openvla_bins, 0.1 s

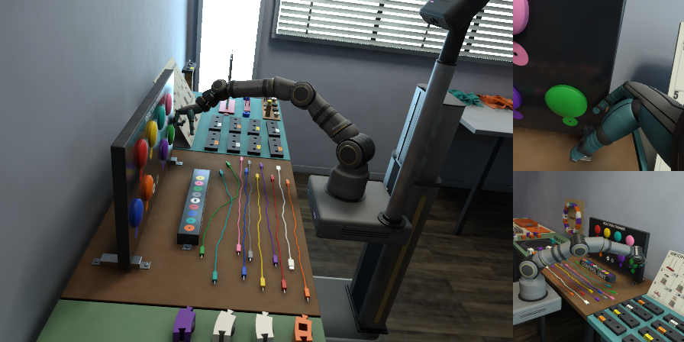R -282 -150 1457, -25 95 -18, -96 -22 16, 45, tips 13 -11 103, 13 58 108, 5 36 63. Base. Camera 734, 12 -87 -48

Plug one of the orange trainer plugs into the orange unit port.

128 128 128 128 127 128 214 128 128 128 128 132 125 128 128 128 128 128 128
